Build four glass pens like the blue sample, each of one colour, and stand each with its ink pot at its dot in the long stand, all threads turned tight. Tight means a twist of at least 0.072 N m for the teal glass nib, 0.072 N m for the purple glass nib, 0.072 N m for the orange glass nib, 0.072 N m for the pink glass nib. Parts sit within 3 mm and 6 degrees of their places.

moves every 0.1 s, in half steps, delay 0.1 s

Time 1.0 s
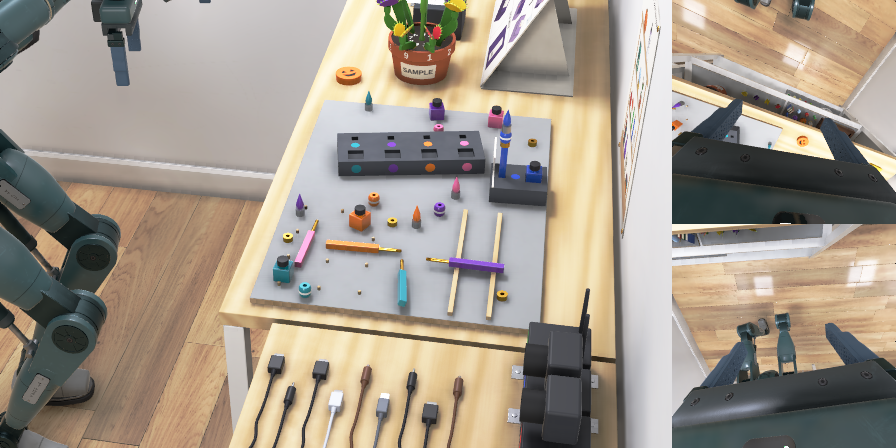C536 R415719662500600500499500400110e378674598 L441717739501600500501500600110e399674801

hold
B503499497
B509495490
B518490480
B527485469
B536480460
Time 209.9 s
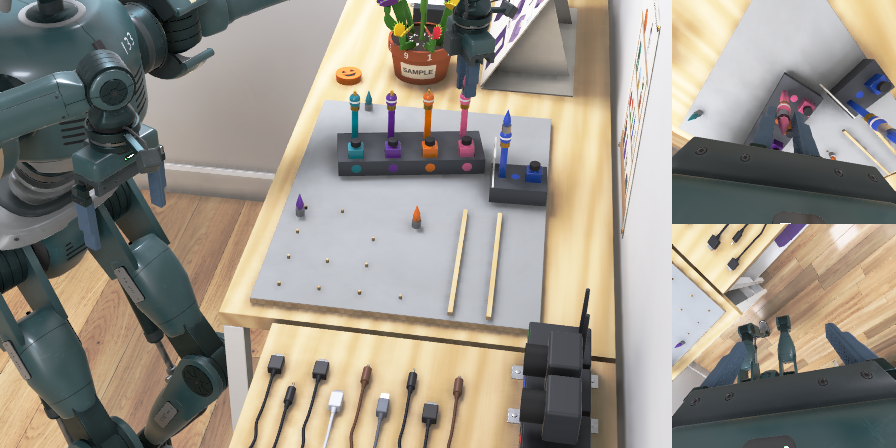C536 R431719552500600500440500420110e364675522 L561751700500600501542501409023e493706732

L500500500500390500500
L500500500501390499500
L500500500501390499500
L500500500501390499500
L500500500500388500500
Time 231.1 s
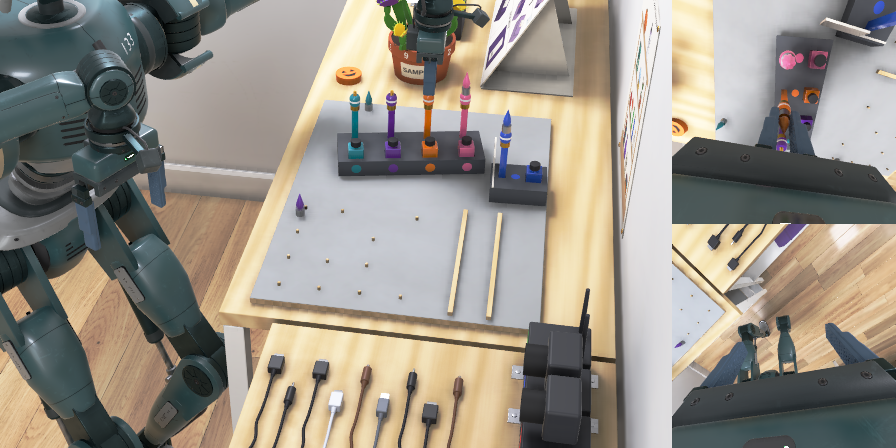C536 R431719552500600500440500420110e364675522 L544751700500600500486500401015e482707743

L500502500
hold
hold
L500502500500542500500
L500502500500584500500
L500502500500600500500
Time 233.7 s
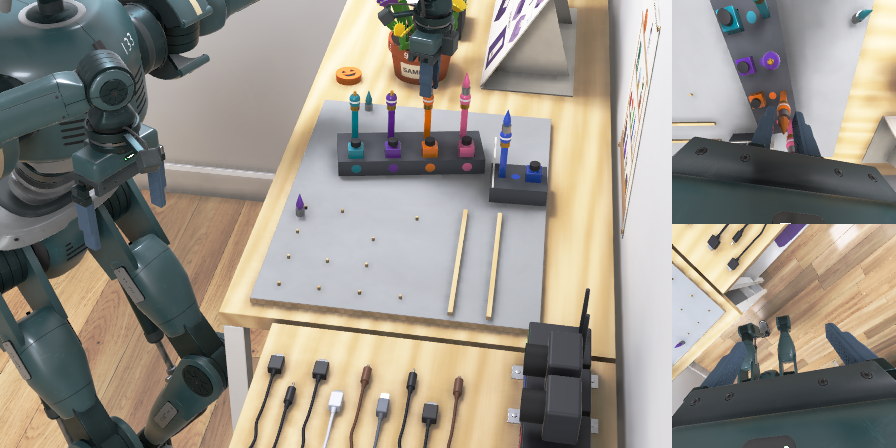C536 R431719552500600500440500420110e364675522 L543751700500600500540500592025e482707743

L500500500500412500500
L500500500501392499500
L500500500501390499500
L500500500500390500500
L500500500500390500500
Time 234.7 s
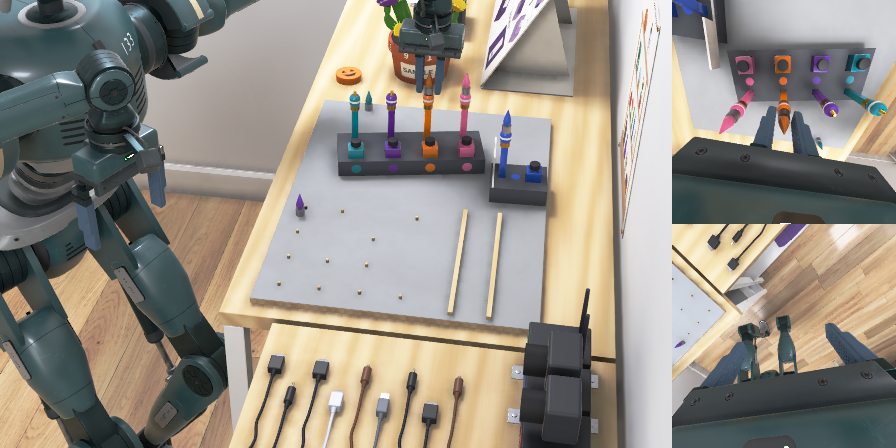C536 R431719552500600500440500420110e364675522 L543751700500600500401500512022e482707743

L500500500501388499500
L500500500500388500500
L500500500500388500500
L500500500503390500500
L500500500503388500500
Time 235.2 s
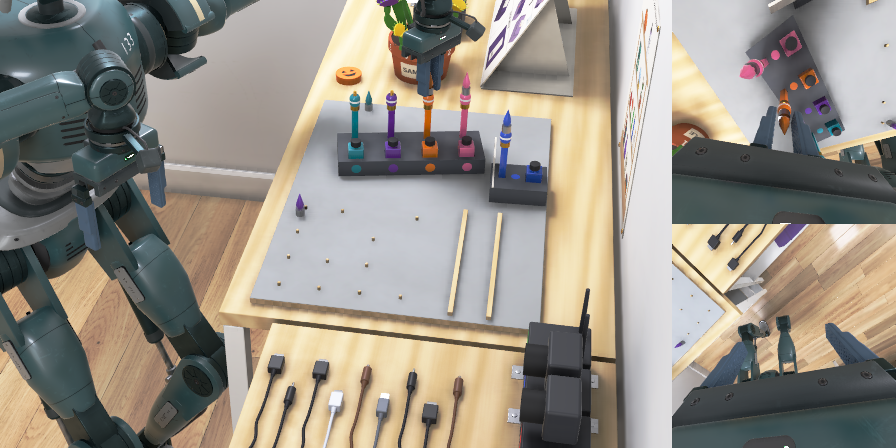C536 R431719552500600500440500420110e364675522 L543751700500600500447500415022e482707743

L500500500501388499500
L500500500500388500500
L500500500500390500500
L500500500501390499500
L500500500501390499500
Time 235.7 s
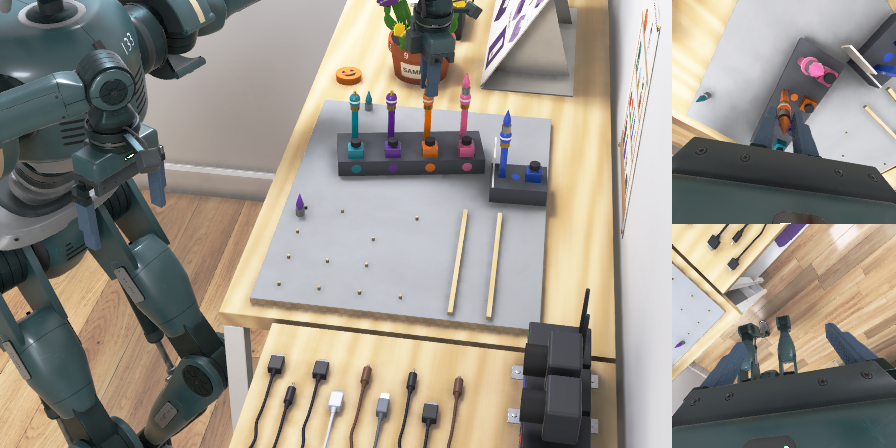C536 R431719552500600500440500420110e364675522 L544751700499600500536500407022e482707743

L500500500501388499500
L500500500500388500500
L500500500500390500500
L500500500501388501500
L500500500501390501500
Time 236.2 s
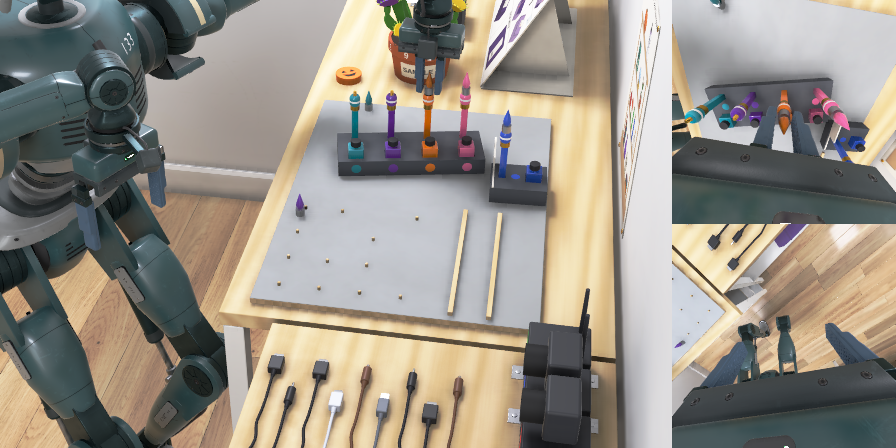C536 R431719552500600500440500420110e364675522 L543751700500600500599500484022e482707743

L500500500501390499500
L500500500501398499500
L500500500500436500500
hold
L500500500500496500500
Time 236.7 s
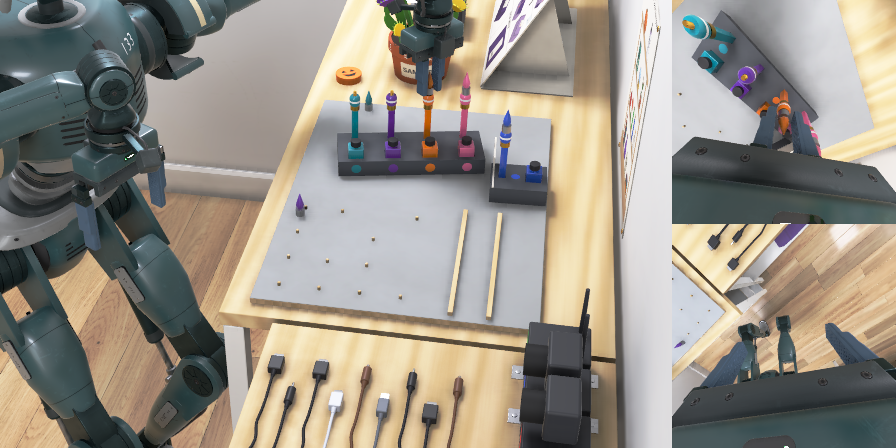C536 R431719551500600500440500420110e364675522 L544751700500600500580500559022e482707743

hold
hold
L500500500500500500490
hold
hold
hold
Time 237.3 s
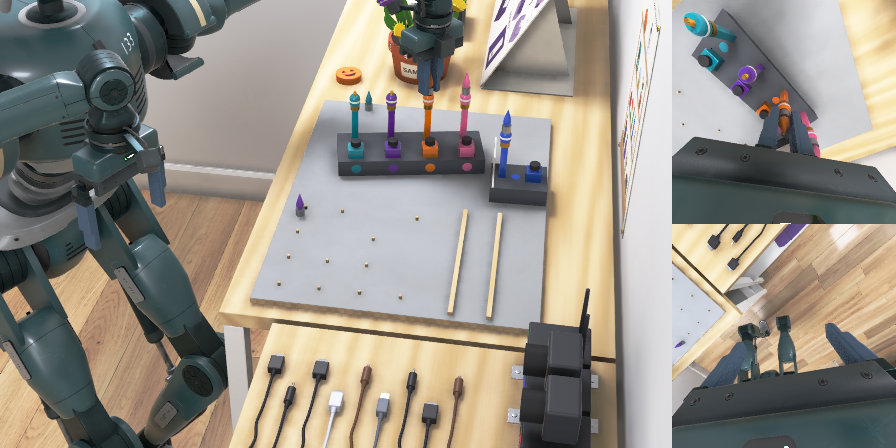C536 R431719552500600500440500420110e364675522 L543751700500600500580500560015e482707743

L500500500500508500500
L500500500500546500496
L500500500500588500500
L500500500499608501500
L500500500499612501500
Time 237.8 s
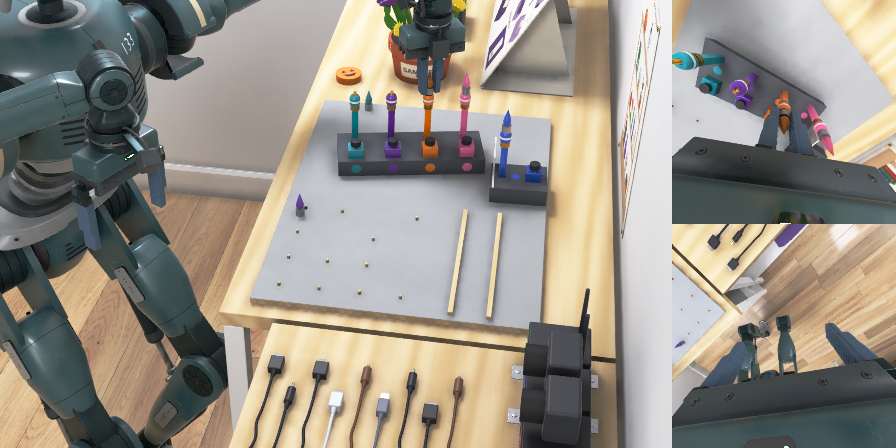C536 R431719551500600500440500420110e364675522 L544751700500600500598500520015e482707743

L500500500499610501500
L500500500500610500500
L500500500500612500500
L500500500499610501500
L500500500499610501500
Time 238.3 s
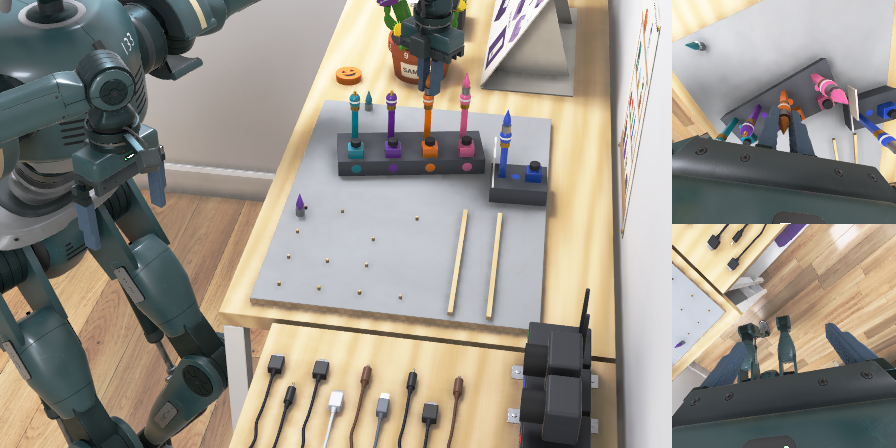C536 R431719551500600500440500420110e364675522 L544751700500600500560500420015e482707743

L500500500499610501500
L500500500500610500500
L500500500497612500500
L500500500497610500500
L500500500499610501500
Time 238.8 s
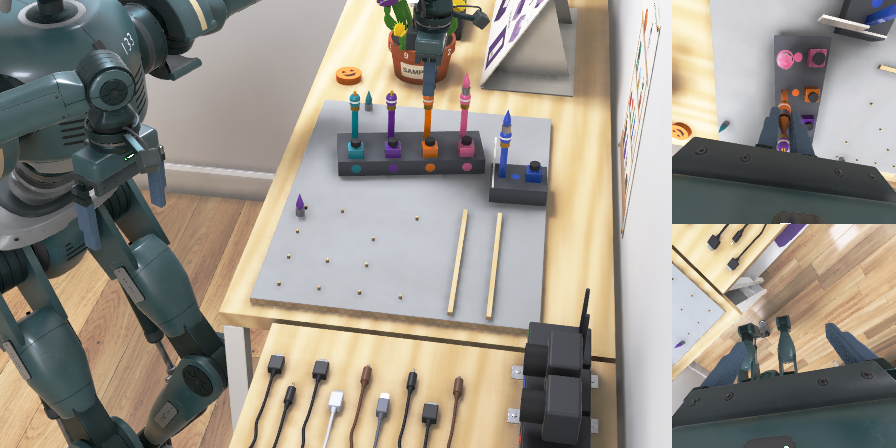C536 R431719552500600500440500420110e364675522 L544751700500600500463499407015e482707743

L500500500500612500500
L500500500500612500500
L500500500499612501500
L500500500499610501500
L500500500499610501500
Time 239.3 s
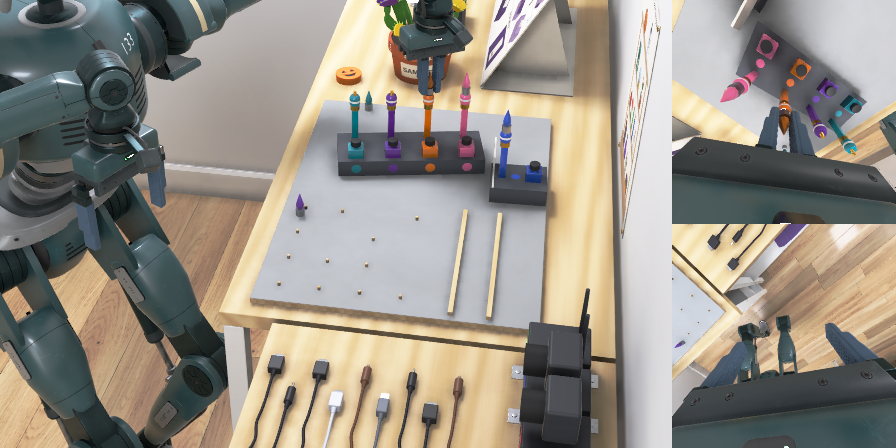C536 R431719551500600500440500420110e364675522 L544751700500600500401500485015e482707743

L500500500499610501500
L500500500499612501500
L499500499499610501500
L497500500499610501500
L499500501499612501500
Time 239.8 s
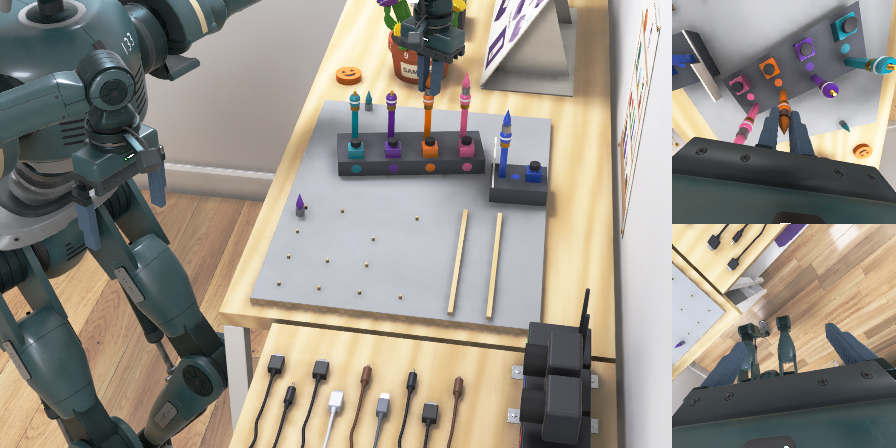C536 R431719551500600500440500420110e364675522 L543751700500600500436500576015e482707743

L500498500499610501500
L500498500500612500500
L500498500500610500500
L500498500499604501510
L500498500499564501508
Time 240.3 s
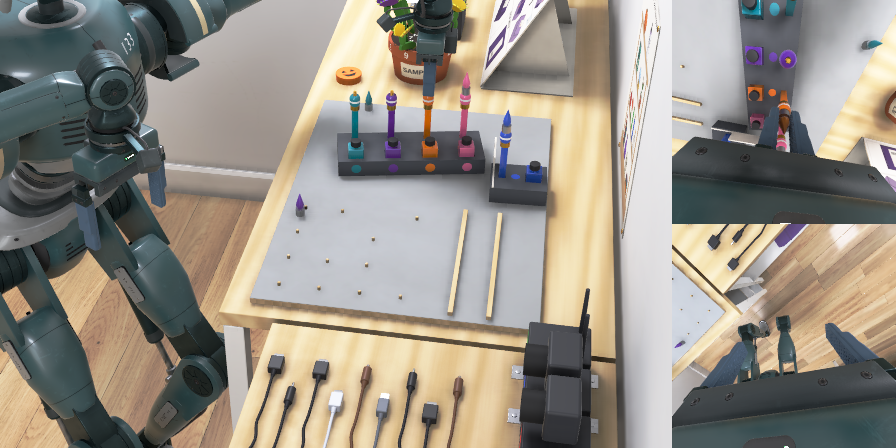C536 R431719552500600500440500420110e364675522 L543751700499600500522500598015e482707743

L500500500500524500500
hold
L500502500500492500500
L500500500500454500500
L500500500500414500500
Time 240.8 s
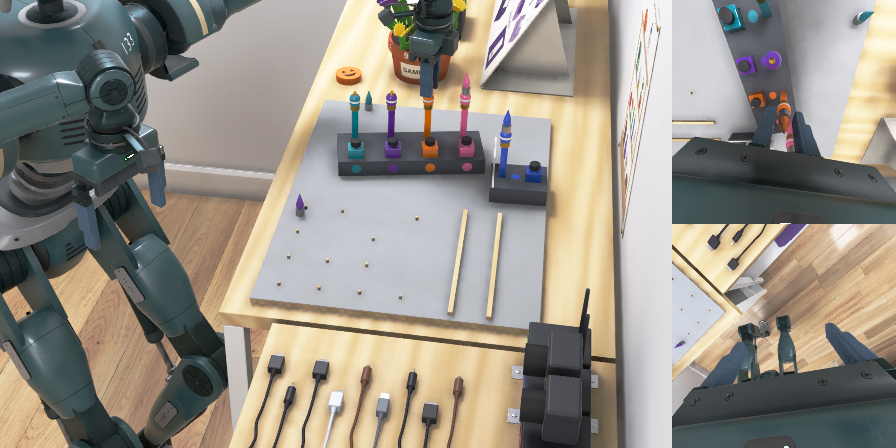C536 R431719551500600500440500420110e364675522 L543751700499600500534500594024e482707743

L500500500501394499500
L500500500501388499500
L500500500501388499500
L500500500500390500500
L500500500500390500500
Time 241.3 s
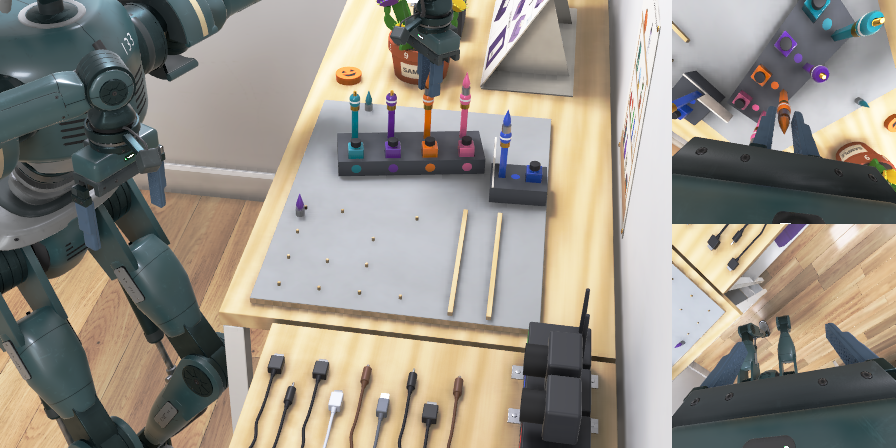C536 R431719551500600500440500420110e364675522 L543751700500600500441500581023e482707743

L500500500500388500500
L500500500501390499500
L500500500501390499500
L500500500500390500500
L500500500500390500500
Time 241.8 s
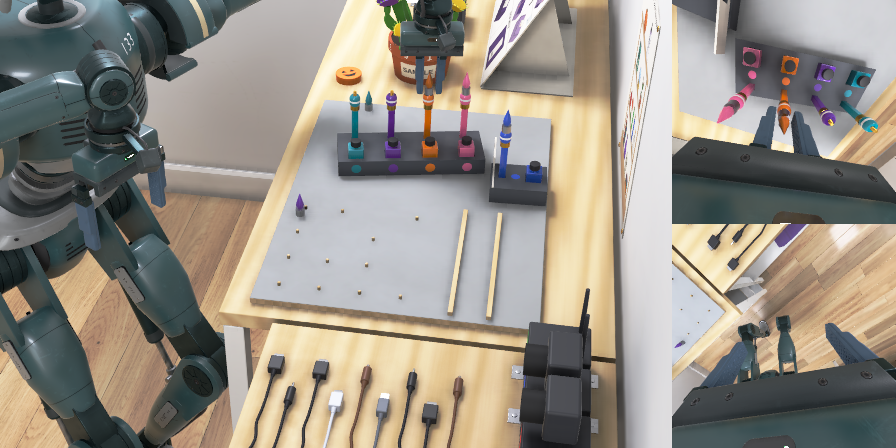C536 R431719551500600500440500420110e364675522 L543751700500600500400500491023e482707743

L500500500503390500500
L500500500503392500500
L500500500500392500500
L500500500500390500500
L500500500501388499500
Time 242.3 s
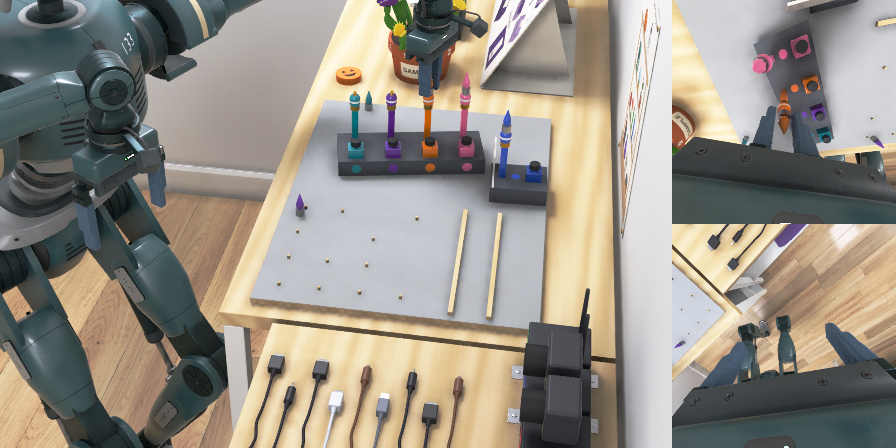C536 R431719551500600500440500420110e364675522 L543751700499600500456499410023e482708743

L500500500501390499500
L500500500501390499500
L500500500500388500500
L500500500500388500500
L500500500503390500500
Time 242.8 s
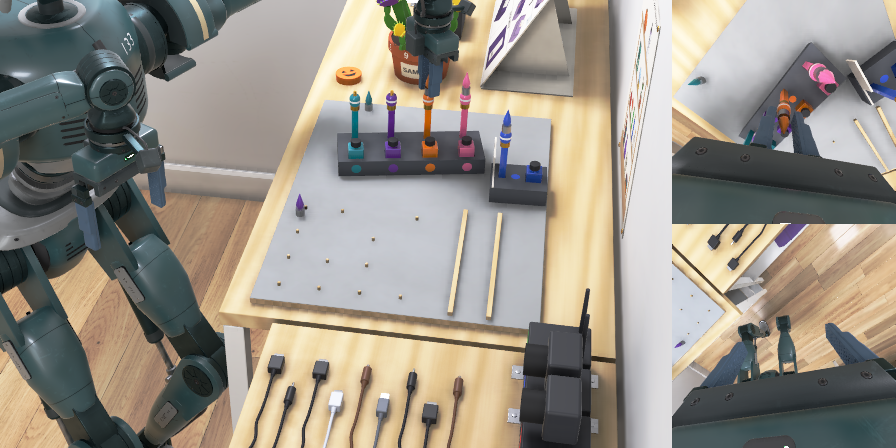C536 R431719551500600500440500420110e364675522 L543751700500600499554500416023e482707743

L500500500503388500500
L500500500500388500500
L500500500500388500500
L500500500501390499500
L500500500501388499500
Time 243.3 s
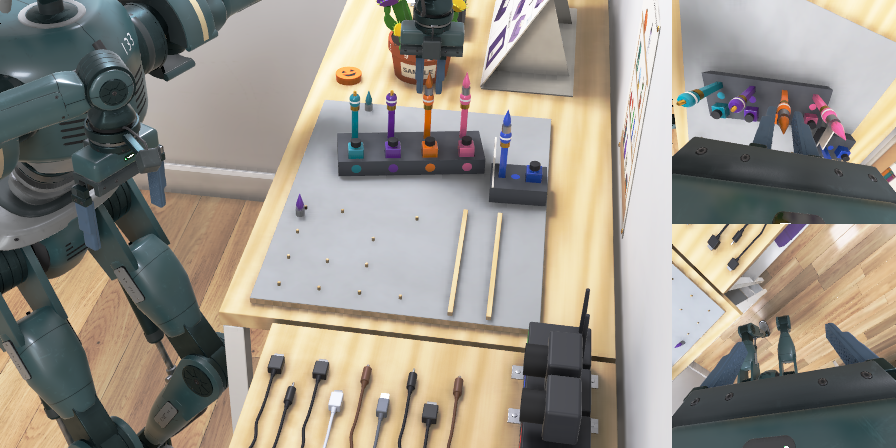C536 R431719552500600500440500420110e364675522 L543751700499600500600501503023e482708743

L500500500500396500500
L500500500500434500500
hold
L500500500500496500500
hold
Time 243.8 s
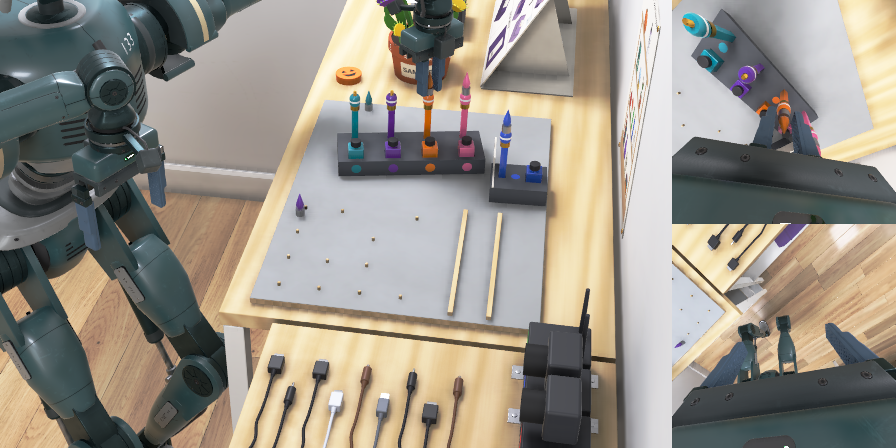C536 R431719551500600500440500420110e364675522 L544751700500600500581500559023e482707743

hold
L500500500500500500489
hold
hold
hold
L500500500500508500500
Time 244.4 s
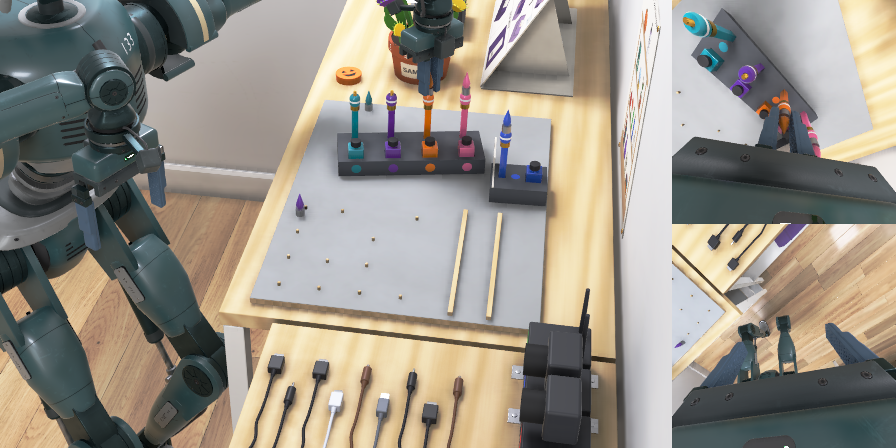C536 R431719551500600500440500420110e364675522 L544751700500600500580500560015e482707743

L500500500500546500496
L500500500500588500500
L500500500499608501500
L500500500499610501500
L500500500499610501500
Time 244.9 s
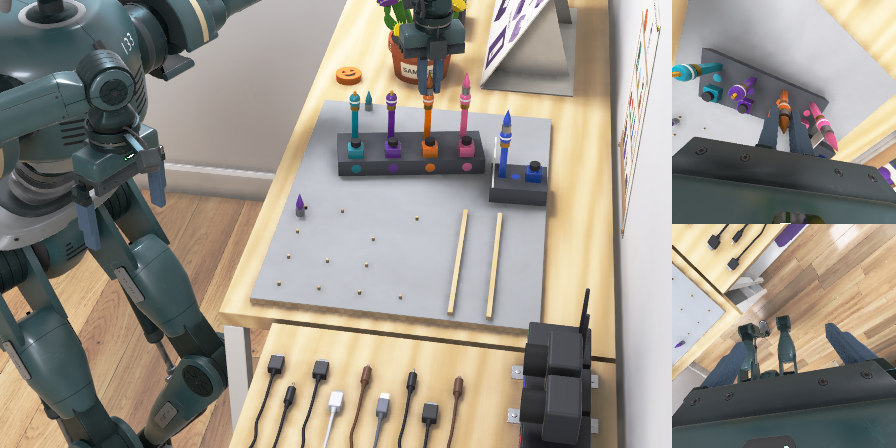C536 R431719552500600500440500420110e364675522 L544751700500600500600500510015e482708743

L500500500500610500500
L500500500500610500500
L500500500500610500500
L500500500499612501500
L500500500499612501500
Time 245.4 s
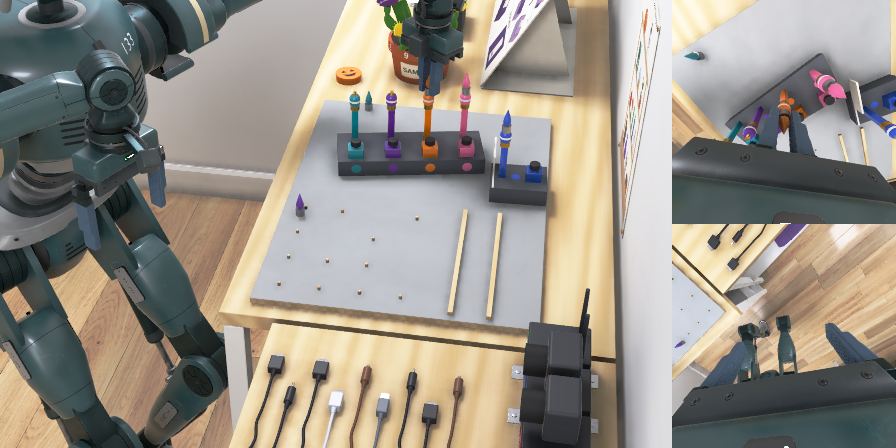C536 R431719551500600500440500420110e364675522 L544751700500600500560500420015e482708743

L500500500499610501500
L500498500500610500500
L500498500497610500500
L500498500497610500500
L500498500499612501500
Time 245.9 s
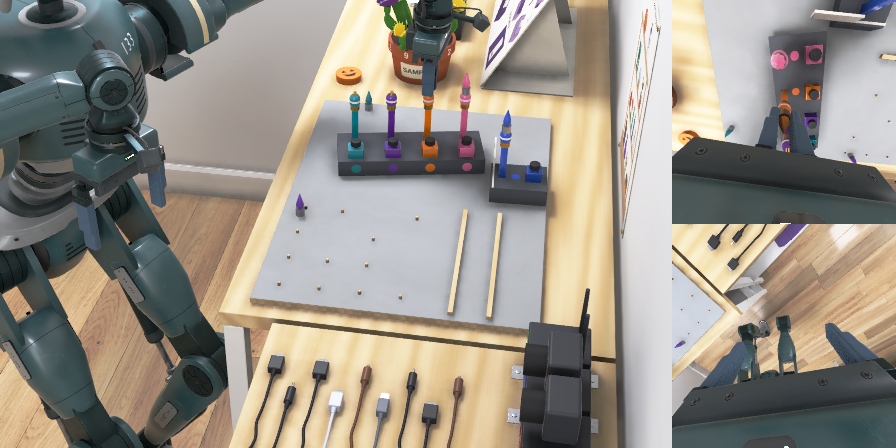C536 R431719552500600500440500420110e364675522 L544751700499600500454499411015e482708743

L500498500500612500500
L500498500497612500500
L500498500497610500500
L500498500499612501500
L500498500500610500500
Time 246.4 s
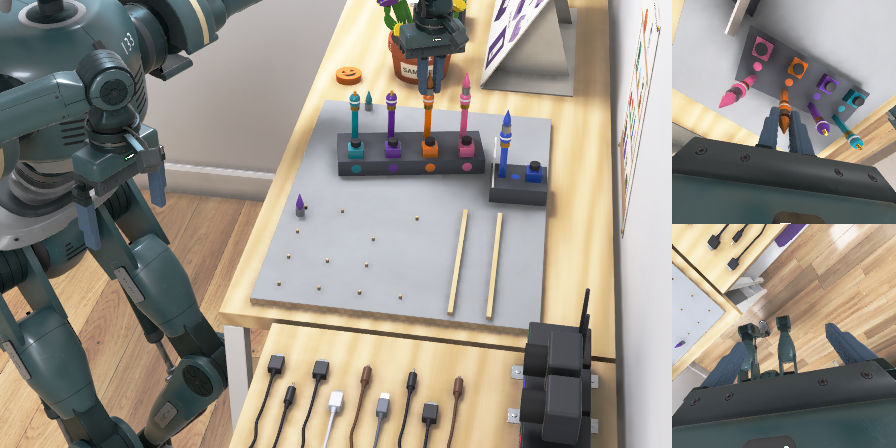C536 R431719552500600500440500420110e364675522 L544751700500600499401500484015e482708743

L499498499500612500500
L497498500499612501500
L500500500499610501500
L500500500499610501500
L500500500500610500500
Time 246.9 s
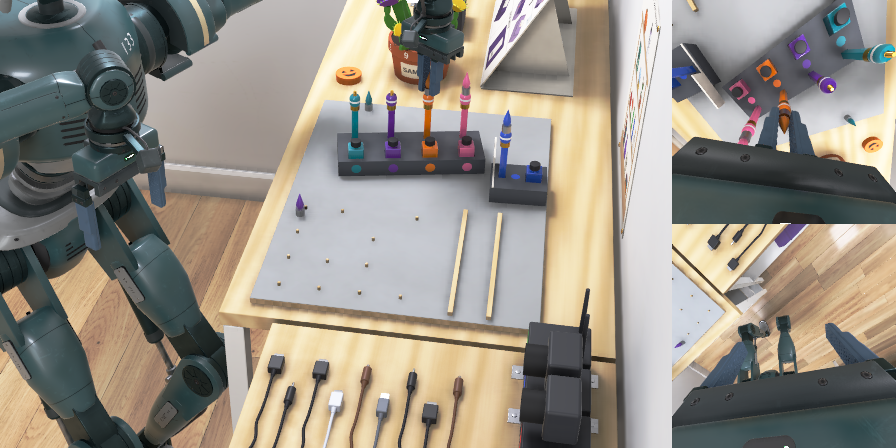C536 R431719552500600500440500420110e364675522 L543751700499600500436500577015e482708743

L500500500500610500500
L500500500499610501500
L500500500499604501510
L500500500499566501508
L500500500500524500500
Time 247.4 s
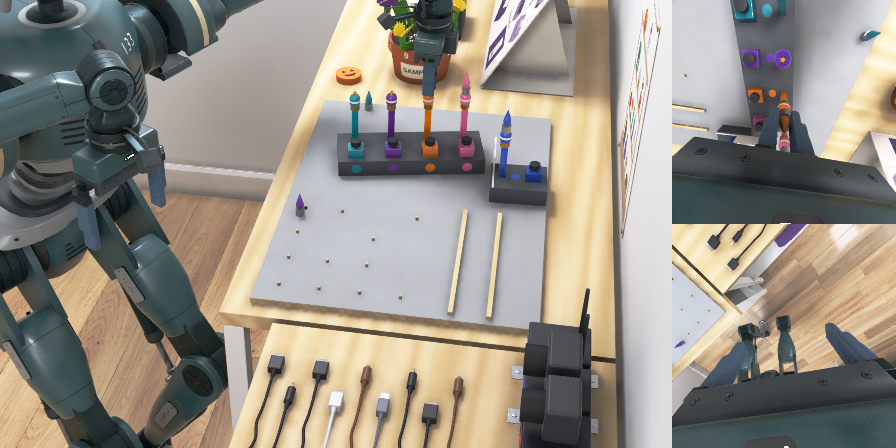C536 R431719552500600500440500420110e364675522 L544751700499600500536500593023e483708742

L500500500
L500500500500494500500
L500500500500456500500
L500500500501414499500
L500500500501394499500
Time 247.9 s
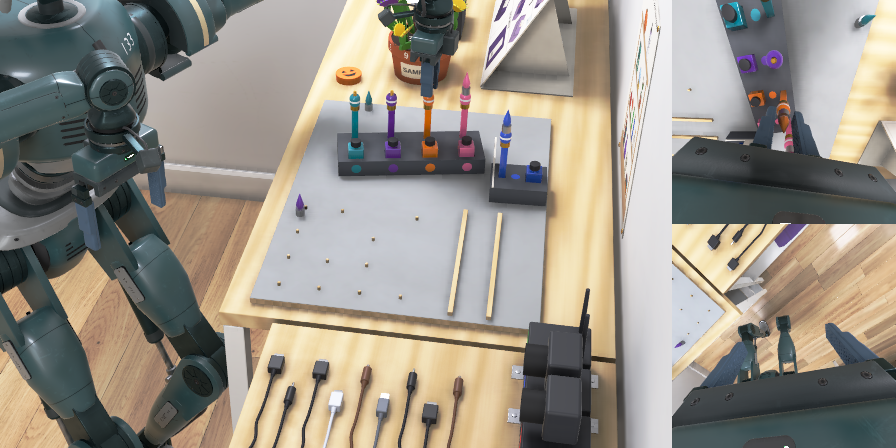C536 R431719552500600500440500420110e364675522 L544751700499600500528500596023e483708742

L500500500500392500500
L500500500500390500500
L500500500501390499500
L500500500501392499500
L500498500500392500500
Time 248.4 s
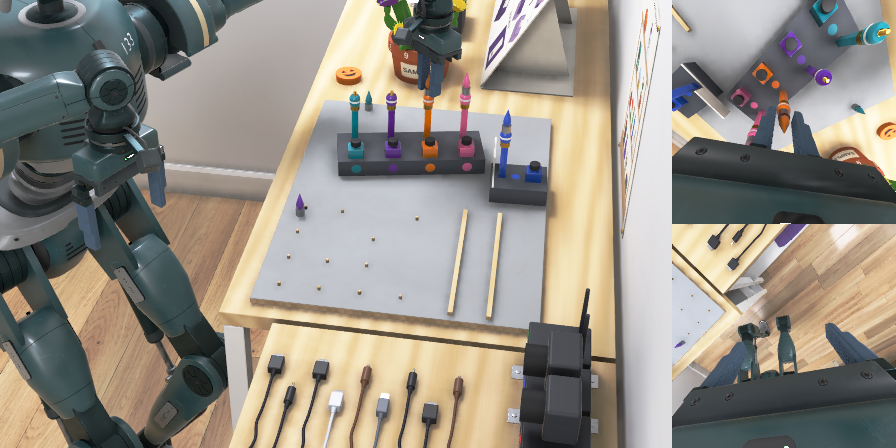C536 R431719552500600500440500420110e364675522 L544751700500600500434500575023e482708743

L500500500500392500500
L500500500500390500500
L500500500501392499500
L500500500503392500500
L500500500501392501500
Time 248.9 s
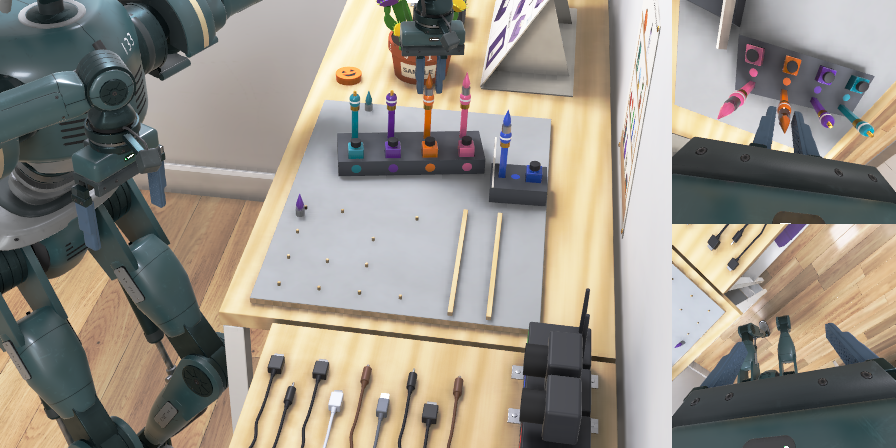C536 R431719552500600500440500420110e364675522 L544751700500600500401500484023e482708743

L500500500500392500500
L500500500501394499500
L500500500501390499500
L500500500501392499500
L500500500501390499500
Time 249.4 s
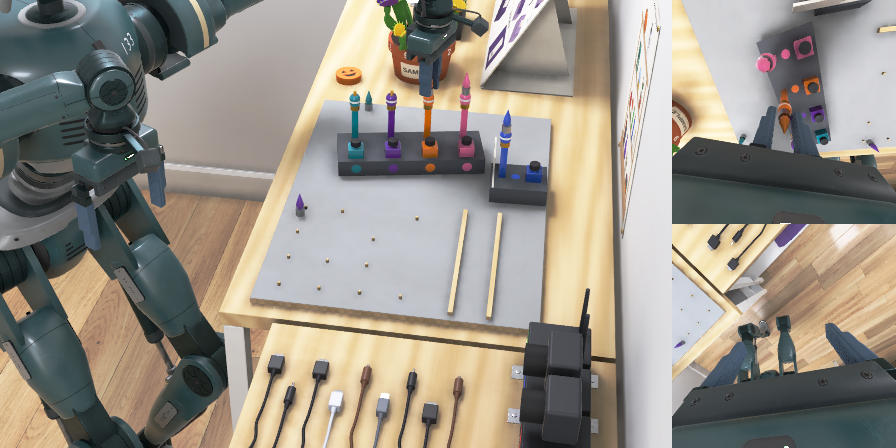C536 R431719551500600500440500420110e364675522 L543751700499600500460500408023e483708743

L500500500501390499500
L500500500500392500500
L500500500500392500500
L500500500501390501500
L500500500503390500500
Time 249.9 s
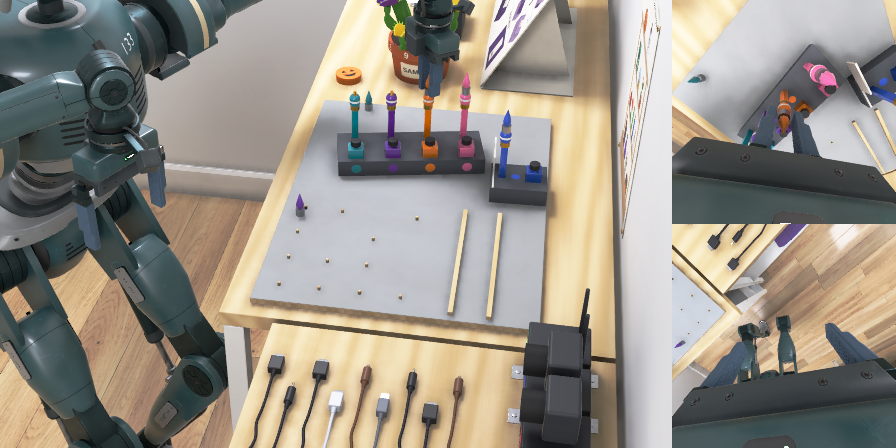C536 R431719552500600500440500420110e364675522 L544751700500600499557500418023e482708743

L500500500501392499500
L500500500501390499500
L500500500500392500500
L500500500500392500500
L500500500500400500500
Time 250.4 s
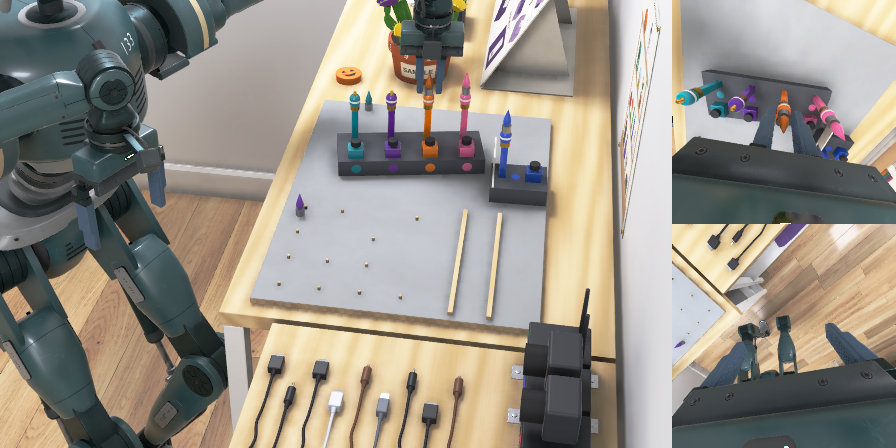C536 R431719552500600500440500420110e364675522 L544751700500600500600500505023e483708743

L500500500500436500500
L500500500500476500500
hold
hold
L500500500500502500493
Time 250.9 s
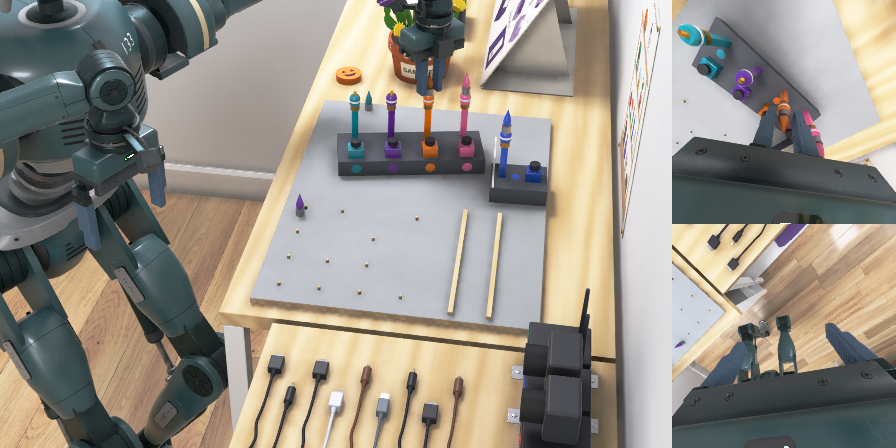C536 R431719551500600500440500420110e364675522 L543751700499600499586501552023e482708743

hold
L500500500500500500493
L500500500500500500494
hold
L500500500500500500494
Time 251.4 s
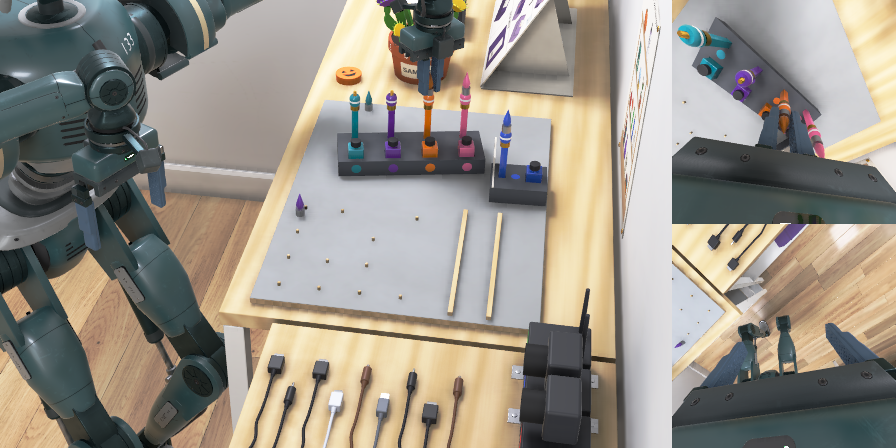C536 R431719551500600500440500420110e364675522 L543751700499600499586501551015e482708743

L500500500500508500500
L500500500500544500500
L500500500500584500500
L500500500500604500500
L500500500500604500500
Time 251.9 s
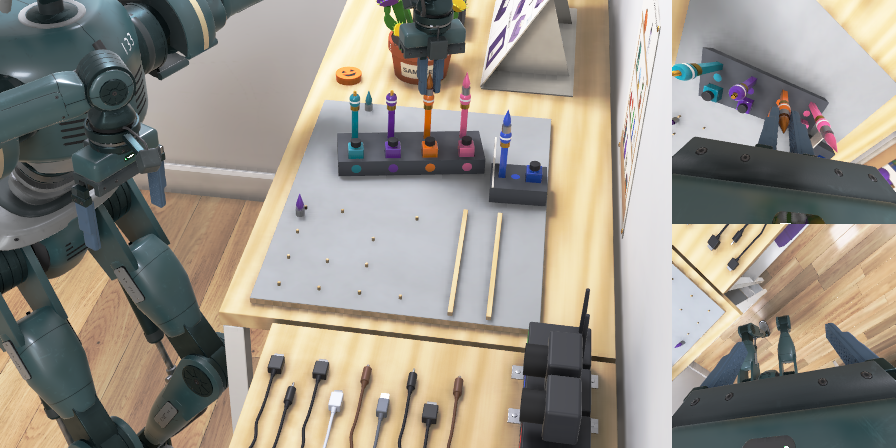C536 R431719552500600500440500420110e364675522 L544751700500600500600500501015e482708743

L500500500499606501500
L500500500499608501500
L500500500499608501500
L500500500500608500500
L500500500500606500500
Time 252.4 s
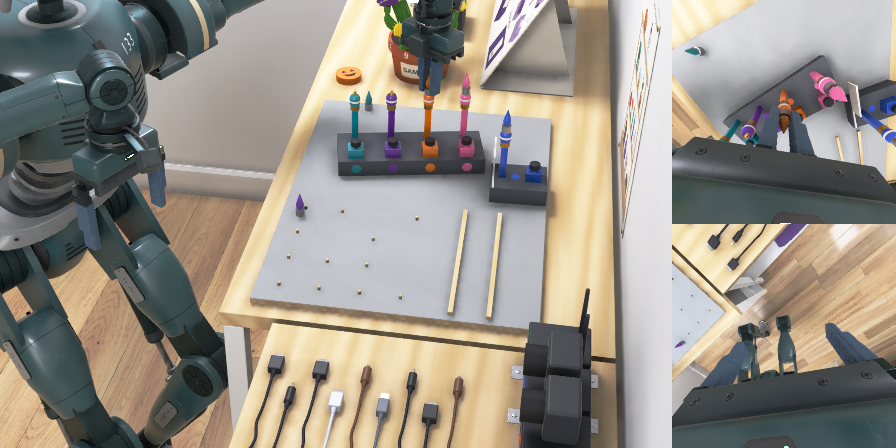C536 R431719552500600500440500420110e364675522 L544751700499600500564500423015e483708742

L500500500499606501500
L499500501499606501500
L499500501499608501500
L500500500500610500500
L500500500500606500500
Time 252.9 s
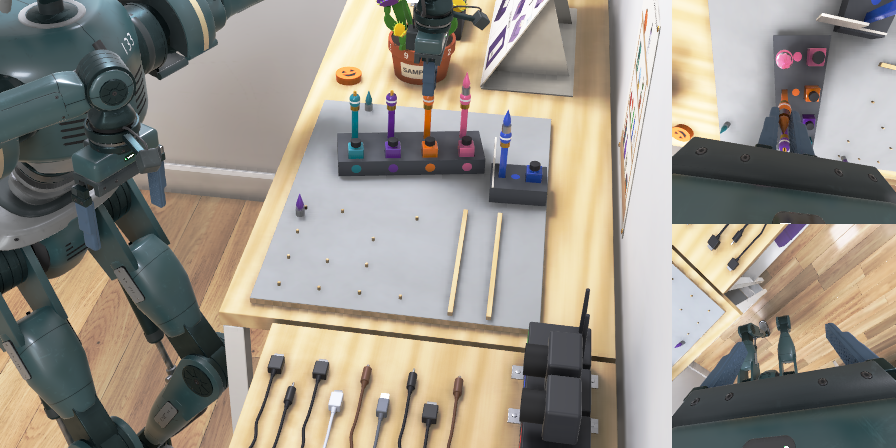C536 R431719551500600500440500420110e364675522 L543751700499600500470500404015e483708743

L500500500499606501500
L500500500499606501500
L499498499499606501500
L499498499499608501500
L500498500499608501500
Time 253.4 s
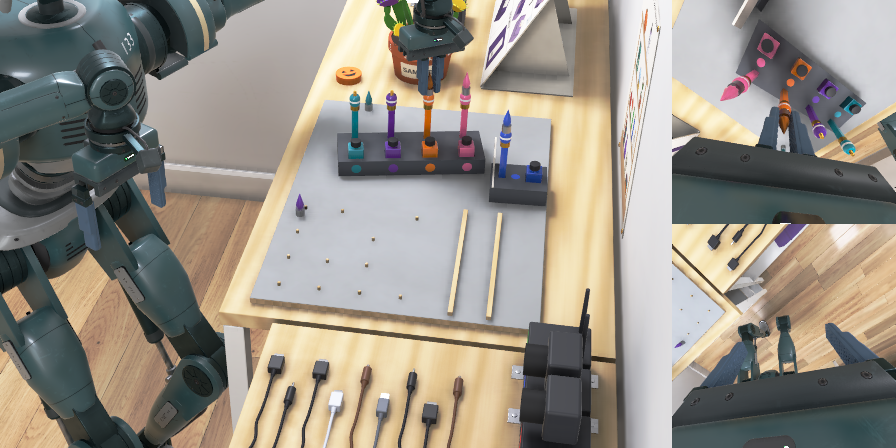C536 R431719552500600500440500420110e364675522 L543751700500600500404500473015e483708742

L500500500499606501500
L500498500499606501500
L500498500499608501500
L500498500499608501500
L500498500499608501500
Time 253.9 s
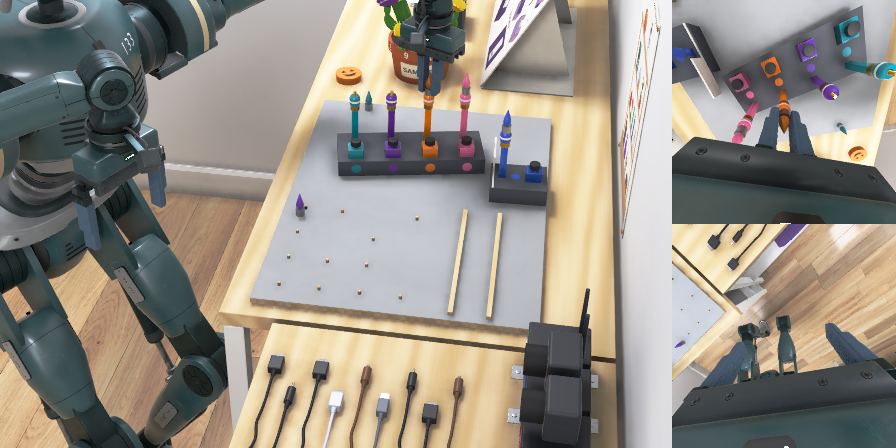C536 R431719552500600500440500420110e364675522 L544751700500600500424500565015e483708742

L500500500499608501500
L500500500499600501504
L499500501500566500500
hold
hold
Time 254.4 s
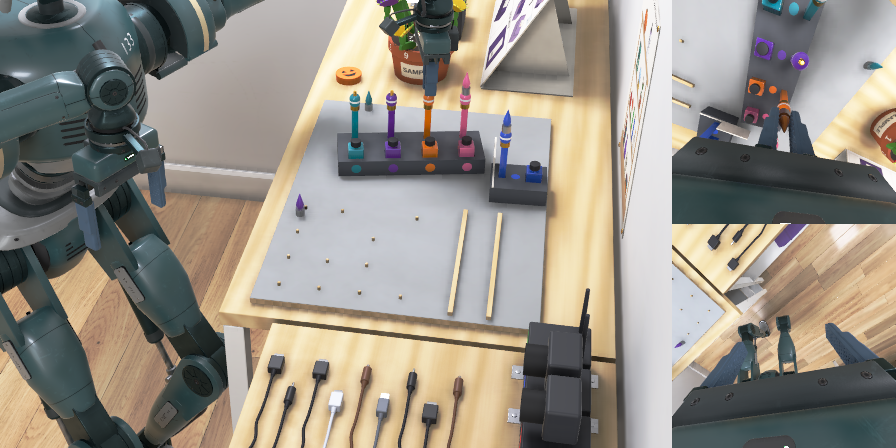C536 R431719551500600500440500420110e364675522 L544751700500600500492500600015e483708742

hold
L500500500
hold
hold
L500500500500544500504
L500500500499580501500
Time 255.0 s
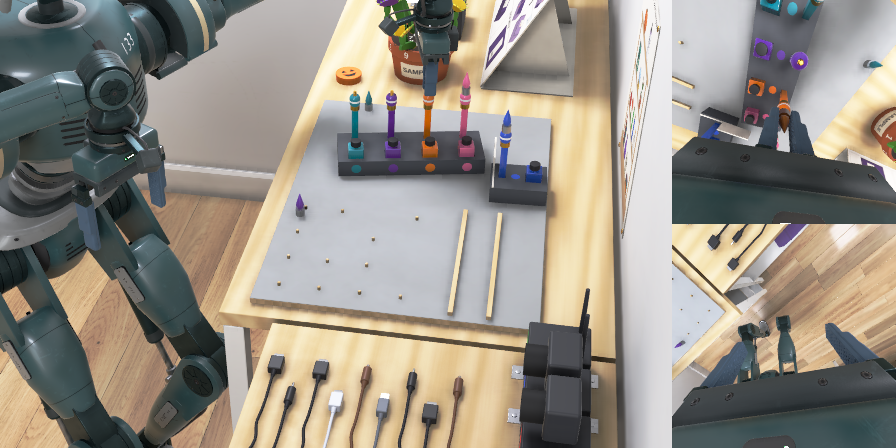C536 R431719551500600500440500420110e364675522 L544751700500600500496500600015e482708743

L500500500499560501500
L500500500500522500504
hold
hold
hold
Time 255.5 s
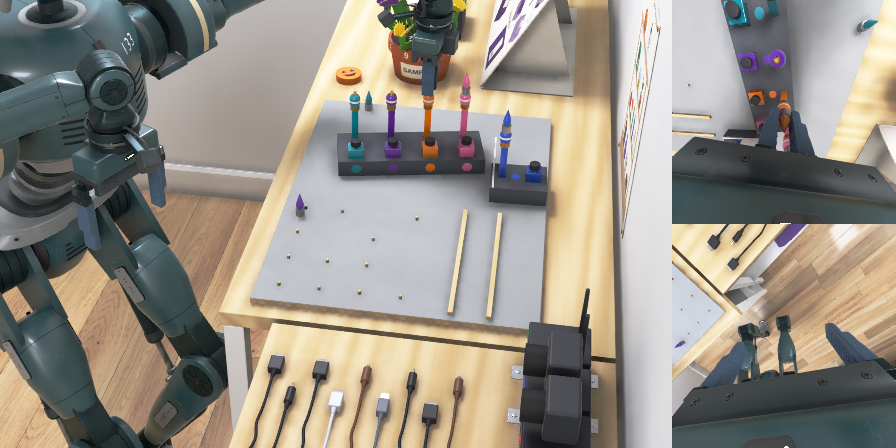C536 R431719551500600500440500420110e364675522 L544751700499600500531501595015e483708742

hold
L500500500500500500512
hold
hold
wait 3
L500478500
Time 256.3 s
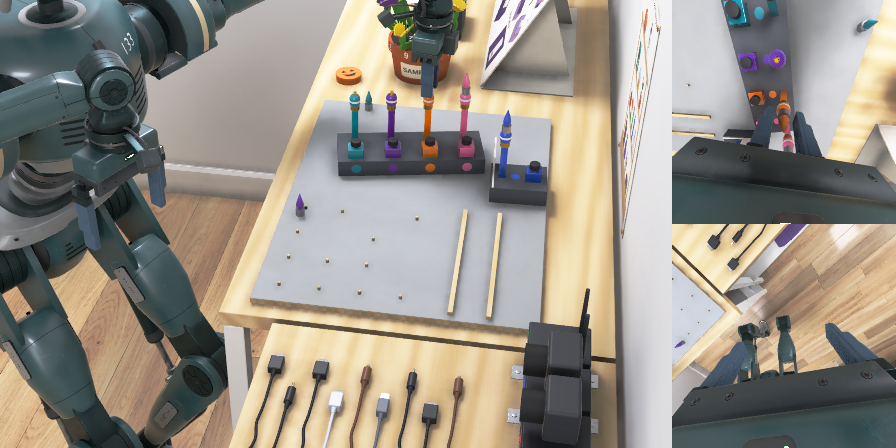C536 R431719551500600500440500420110e364675522 L544751700499600500531500595027e483708742

L499456499500498500503
L493440493500486500500
L483438486500472500500
L465454470500464500500
L450480457500462500500
